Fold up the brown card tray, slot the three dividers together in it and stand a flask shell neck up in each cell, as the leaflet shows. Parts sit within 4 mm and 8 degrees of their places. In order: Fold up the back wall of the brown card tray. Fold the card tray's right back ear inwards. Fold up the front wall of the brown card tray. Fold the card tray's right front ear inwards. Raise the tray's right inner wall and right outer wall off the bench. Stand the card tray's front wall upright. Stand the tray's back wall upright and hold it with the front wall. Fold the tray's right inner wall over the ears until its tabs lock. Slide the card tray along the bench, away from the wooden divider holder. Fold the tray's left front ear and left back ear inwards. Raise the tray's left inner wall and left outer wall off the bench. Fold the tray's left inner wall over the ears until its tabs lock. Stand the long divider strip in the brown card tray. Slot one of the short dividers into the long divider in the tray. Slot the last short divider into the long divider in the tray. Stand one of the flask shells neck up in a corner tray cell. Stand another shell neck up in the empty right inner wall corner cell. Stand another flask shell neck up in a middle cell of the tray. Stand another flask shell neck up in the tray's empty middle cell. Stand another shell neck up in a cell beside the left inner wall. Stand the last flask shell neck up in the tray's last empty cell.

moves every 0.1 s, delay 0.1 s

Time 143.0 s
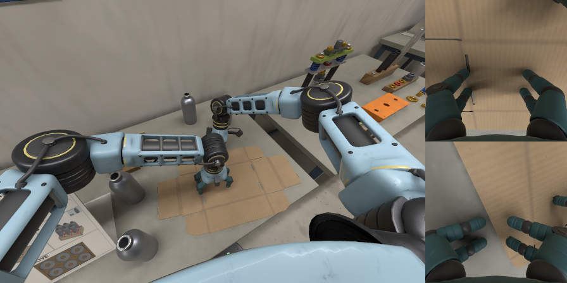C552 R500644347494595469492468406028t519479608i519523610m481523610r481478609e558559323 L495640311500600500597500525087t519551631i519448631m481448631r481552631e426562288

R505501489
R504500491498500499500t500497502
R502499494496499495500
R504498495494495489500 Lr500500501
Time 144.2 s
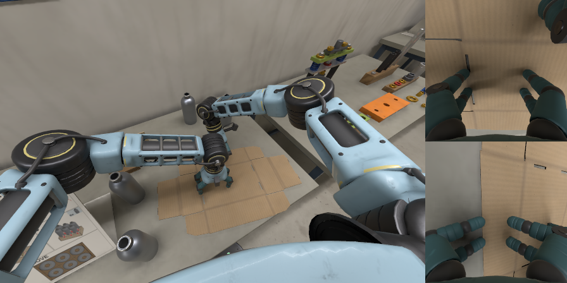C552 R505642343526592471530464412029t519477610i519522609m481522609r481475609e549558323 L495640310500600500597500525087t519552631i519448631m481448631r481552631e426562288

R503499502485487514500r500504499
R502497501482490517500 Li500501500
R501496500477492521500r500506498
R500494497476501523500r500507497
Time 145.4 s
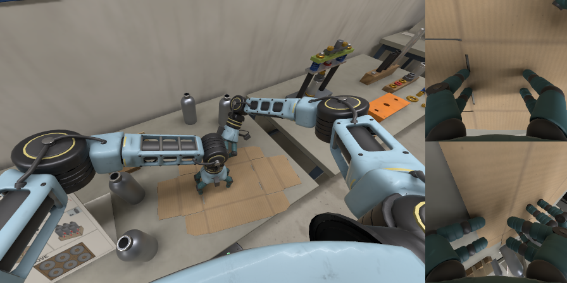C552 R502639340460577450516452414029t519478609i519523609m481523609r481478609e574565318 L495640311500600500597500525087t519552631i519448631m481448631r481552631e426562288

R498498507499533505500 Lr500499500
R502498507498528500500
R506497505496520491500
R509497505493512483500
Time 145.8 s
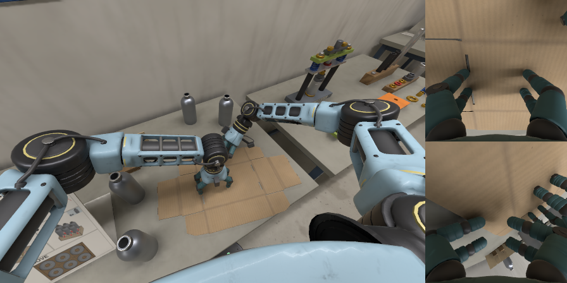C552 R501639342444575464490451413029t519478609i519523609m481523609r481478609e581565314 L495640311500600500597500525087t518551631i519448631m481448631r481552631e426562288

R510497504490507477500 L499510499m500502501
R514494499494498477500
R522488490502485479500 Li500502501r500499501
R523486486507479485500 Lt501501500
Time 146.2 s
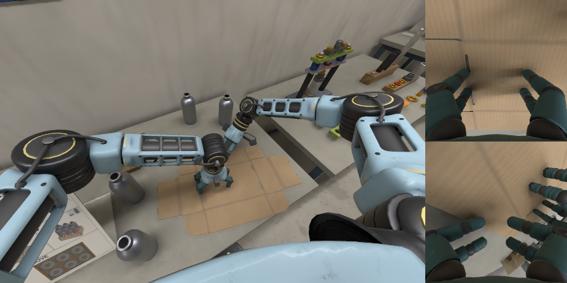C552 R505638343457582463470448420029t519478609i519523609m481523609r481478609e579560316 L495640311500600500597500525087t518551631i519448631m481448631r481552631e426562288

R517489489506482491500
hold
Lm500502501
hold
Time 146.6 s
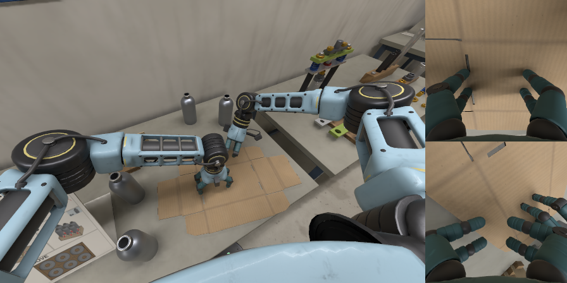C552 R511634340475589462480457412029t519478609i519523609m481523609r481478609e579556317 L495640311499600500597500525087t519552631i519448631m481448631r481552631e426562288

R500500499
hold
hold
R489500507503495496500
R478500515506490493500
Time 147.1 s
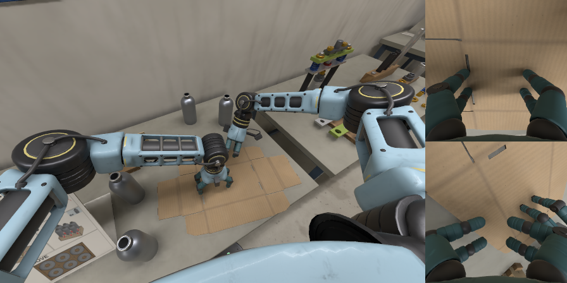C552 R511634339476589462481457412029t519478609i519523609m481523609r481478609e579555317 L495640311499600500597501525087t519552631i519448631m481448631r481552631e426562288

R469500521508486490500
R467502522508486490500
R476511516506490492500 Lt500501501
R487521509 Lr500499501
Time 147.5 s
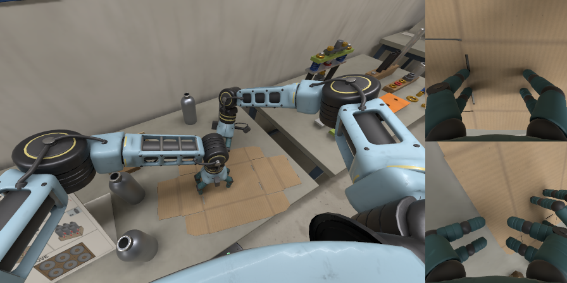C552 R503635345490593466490465407029t519478609i519523609m481523609r481478609e567555321 L495640310499600500597501525087t519552631i519448631m481448631r481552631e426562288

R496525503 Li500502500
R500523501 Lr500499501
R500518500 Li500502500m500502500r500498501
R500513499 Lt500496500i500507501m500508501r500492501
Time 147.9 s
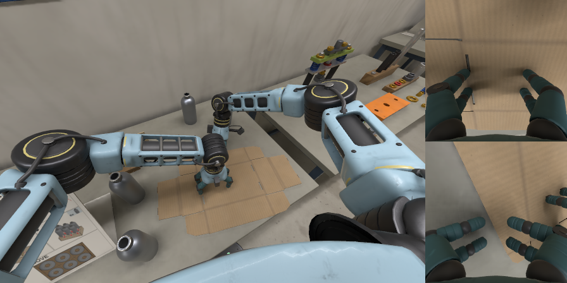C552 R500642347494594467491467406029t519478609i519523609m481523609r481478609e559558322 L495640310500600500597500525087t519552632i519449631m481448631r481552631e426562288

R501507495 Lt500492501i500513501m500514501r500486501
R503503491e505495500 Lt500490501i500516501m500516501r500483501
R504501488e509495499 Lt500491501i500514501m500514501r500486501
R503501488t500499501e506496500 Lt500494501i500508501m500508501r500490501
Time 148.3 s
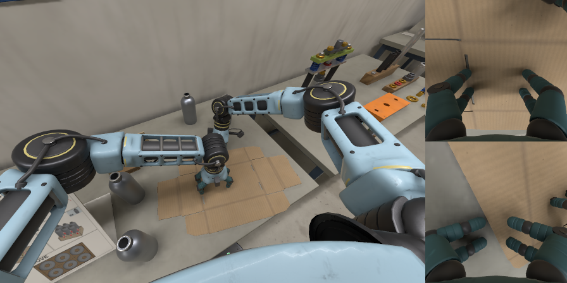C552 R501644345494595468491468406028t519479608i519523609m481523609r481478609e559559322 L495640311500600500597500525082t519550631i519452631m481452631r481550631e426562288

R502499492498499496500t500498501 Lt500496500i500504500m500504500r500494500
R502499493495497492500t500500501 Lt500498500i500502500m500502500r500496500
R504498494495491485500 Li500500501m500501500r500497500
R506497494497484481500t500503500 Lt500499501i500499501m500499501r500498501
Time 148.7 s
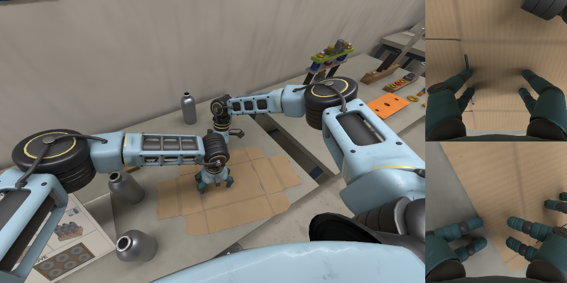C552 R501643343499594466492466406032t519474610i519523609m481523609r481478609e559557322 L495640310499600500597501524081t519550631i519453631m481453631r481550631e426562287

R507497495499476483500t500504499 Lr500499501
R508497496500470489500t500505498 Li500498500m500498500
R507499500498467498500t500506498 Lt500499500i500497500r500500501
R506500503496466505500t500506498 Lt501500500
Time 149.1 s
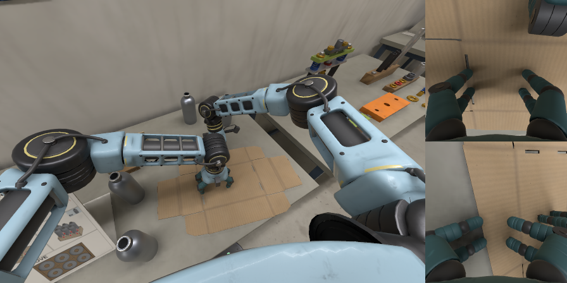C552 R504642342523592468511465407030t519476610i519523609m481523609r481477609e550557323 L495639310499600500597501524081t518550631i519454632m481453631r481550631e427562288

R505500504492472510500t500501499
R504500503489479513500t500499500 Lm500497500
R503499502486485514500r500504499
R502499501484488515500r500505498
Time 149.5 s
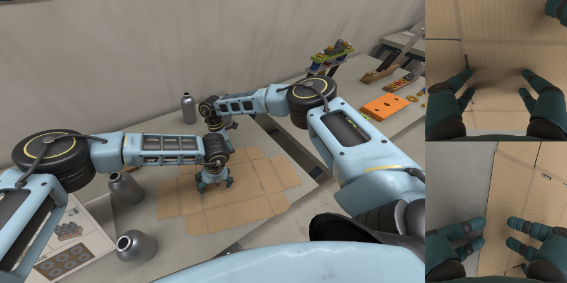C552 R506642344522592467541461418028t519479609i519523609m481523609r481474611e550557323 L495639310499600500597501524081t519550631i519453631m481453631r481550631e426562288

R501497500479491518500t500499500r500506497 Lr500501500
R500495498476495522500r500507497 Li500497500
R499494494478507522500r500508496
R498494490484520520500r500508496
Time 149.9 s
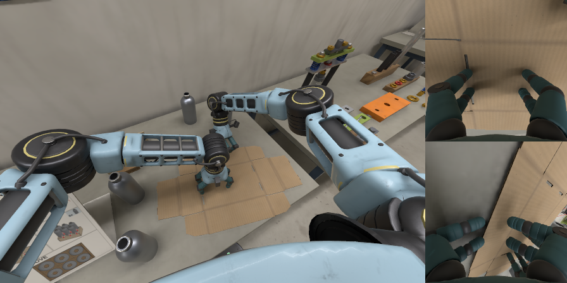C552 R506640344508585448556454432029t519478609i519523609m481523609r481474611e550562322 L495639310499600500597501524081t519550631i519453631m481452631r481549631e426562287

R496495487490531514500r500509496 Lt500501500i500497500
R495496488493538510500r500506498
R493497491495541505500r500499501
R493498493496542502500r500497501e545495489
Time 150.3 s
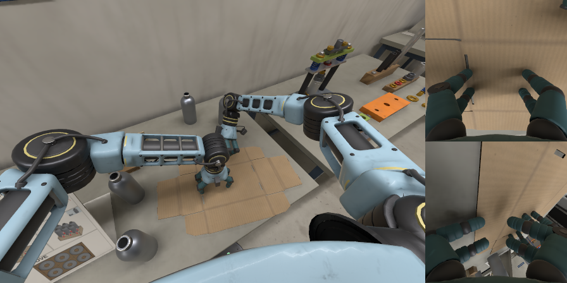C552 R504639340476578442540453421029t519477609i519523609m481523609r481481607e561565321 L495640310499600500597501524081t519550631i519453631m481452631r481550631e426562288

R494498498497539502500r500496501
R496498502498536503500r500498501
R498498506499534505500
R499498507499531504500
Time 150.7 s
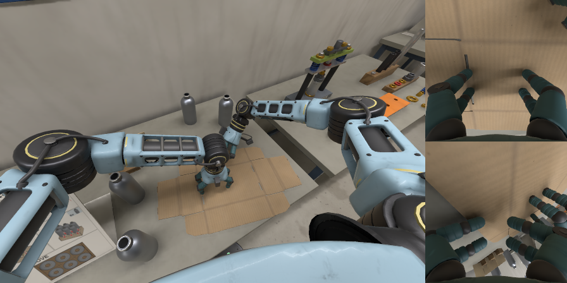C552 R501639340452576455505451413029t519477609i519523609m481523609r481478609e575565317 L495640310499600500597501524081t519550631i519453631m481452631r481550631e426562288

R503498507497524496500
R506497505494516486500
R509497504491509478500
R511496502491504476500
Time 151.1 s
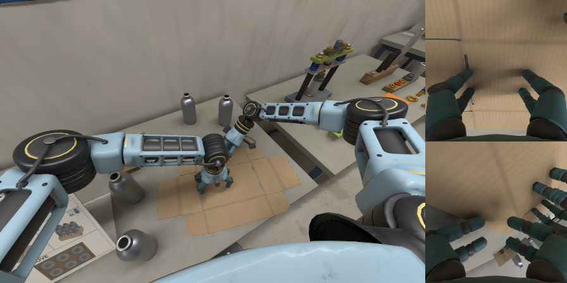C552 R502639342447577466479449417029t519477609i519523609m481523609r481478609e582563314 L495640311499600500597501524081t519550631i519453631m481452631r481549631e426562288

R518491495498492478500
R523486487505480482500
R520487487507479488500
hold
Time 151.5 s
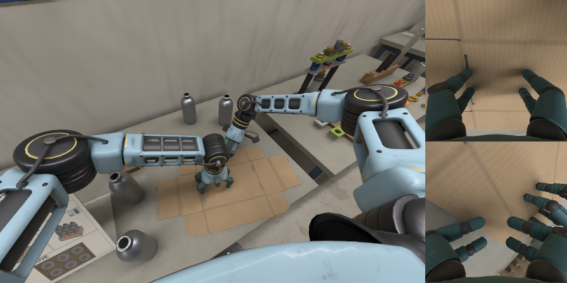C552 R509636340469587461475453415029t519477609i519523609m481523609r481478609e579557317 L495640310499600500597501524081t519550631i519453631m481452631r481549631e426562288

R505497497
hold
R500500499
hold
R493500504502497498500
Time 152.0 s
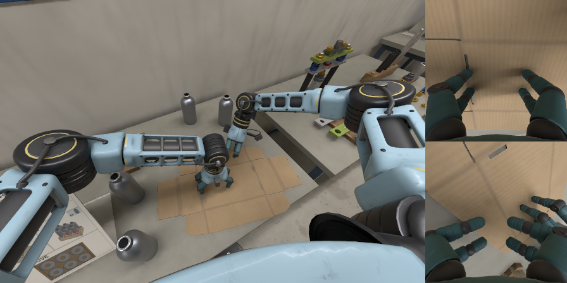C552 R511635339475589462480457412029t519477609i519523609m481523609r481478609e579555316 L495640310499600500597501524081t519550631i519453631m481452631r481549631e426562288

R483500511504492495500
R473500519507488491500
R467500523508486489500
R470506520508488490500
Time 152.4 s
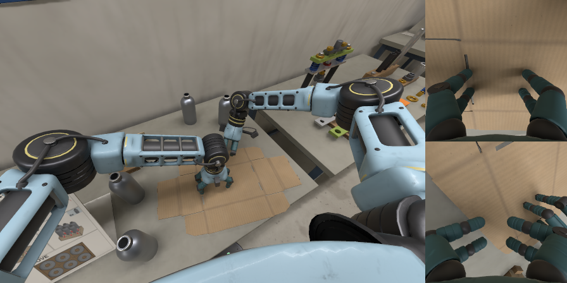C552 R507635342482591463484460410029t519477609i519523609m481523609r481478609e573555319 L495640311499600500597501524081t519550631i519453631m481452631r481549631e426562288

R481516512505492494500
R491524505
R498525501
R499520500
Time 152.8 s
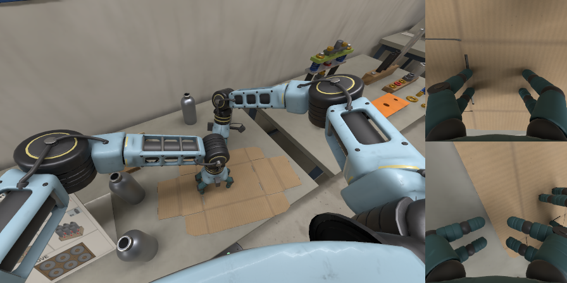C552 R501638347493594467491467406029t519477609i519523609m481523609r481478609e560556322 L495640310499600500597501524081t519551631i519453631m481453631r481550631e427562288

R500515500501500500500
R500510497
R502505492
R503502488
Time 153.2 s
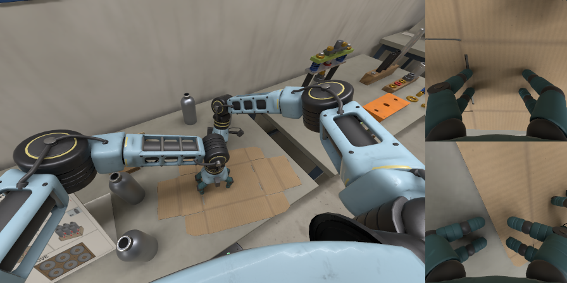C552 R500644347494594468492467406029t519478608i519523609m481523609r481478609e558559322 L495640310499600500597501524081t519551631i519453631m481453631r481550631e426562288

R503501487t500499501
R502500489498500498500
R502499492496499494500t500499501
R503498494495494489500t500501501
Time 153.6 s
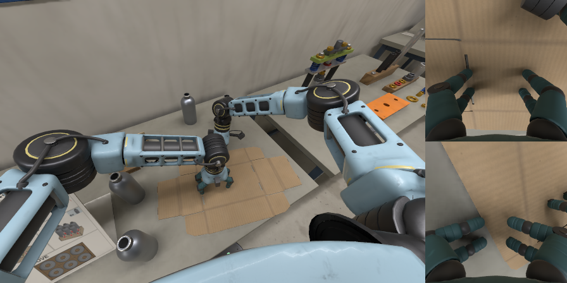C552 R501644344494595469492468406030t519476609i519523609m481523609r481478609e561558322 L495640310499600500597501524081t519551631i519453631m481453631r481550631e426562288

R505497494496487483500
R507496494498480482500t500504500e464495503
R508497495500474485500t500505499e468493502
R508498498499469493500t500506498
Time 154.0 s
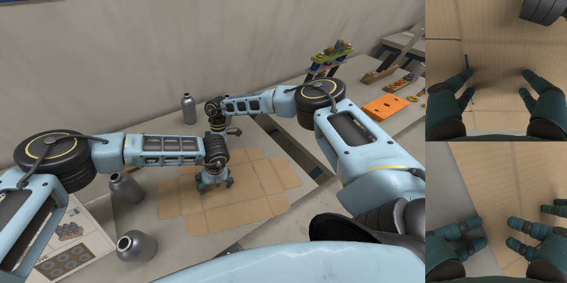C552 R503643342512593465498465406033t519473611i519523609m481523609r481478609e553558323 L495640310499600500597501524081t518551631i519453631m481453631r481550631e427562287

R508500501497466501500t500506498
R506500503494468508500
R505500503490475511500t500500499
R504500502487482513500t500498500
